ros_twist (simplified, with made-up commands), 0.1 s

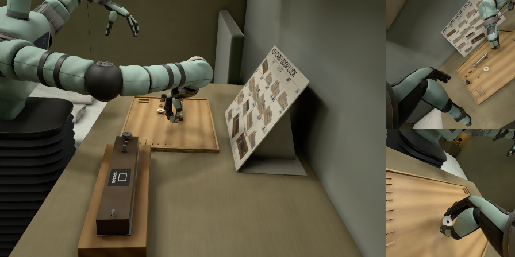R 558 -143 871, -2 0 -100, -48 88 1, 18, tips 12 22 104, 20 52 105, 5 54 105. L 384 132 1084, 0 0 -100, -100 0 0, 81, tips 13 10 103, 18 -89 104, 3 -90 105. Base. Camera 474 -1218 1327, 13 90 -41, 99 -12 5

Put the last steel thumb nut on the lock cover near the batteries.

right_twist: {linear: {x: -0.024, y: -0.104, z: 0.024}, angular: {x: 0.02, y: -0.01, z: 0.28}}
right_gripper: {position: 0.003}
right_thumb: {thumb_x: 0.000, thumb_y: 0.000, thumb_z: 0.000}
right_index: {index_x: 0.000, index_y: 0.000, index_z: 0.000}
right_middle: {middle_x: 0.000, middle_y: 0.000, middle_z: 0.000}
left_twist: {linear: {x: 0.000, y: 0.000, z: 0.000}, angular: {x: 0.00, y: 0.00, z: 0.00}}
left_gripper: {position: 0.081}
left_thumb: {thumb_x: 0.000, thumb_y: 0.000, thumb_z: 0.000}
left_index: {index_x: 0.000, index_y: 0.000, index_z: 0.000}
left_middle: {middle_x: 0.000, middle_y: 0.000, middle_z: 0.000}
cmd_vel: {linear: {x: 0.000, y: 0.000}, angular: {z: 0.00}}
